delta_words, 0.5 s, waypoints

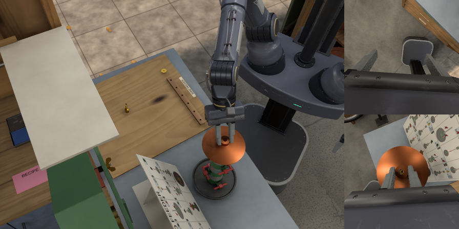R 167 966 502, 10 87 -49, -98 0 -19, 28. L 577 1004 455, 0 100 0, -85 0 53, 110. Base. Camera 1306, 0 85 52, 100 0 0

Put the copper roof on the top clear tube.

R down 40 cw 1 close 28 L right 0 tipaway 0 B500500500
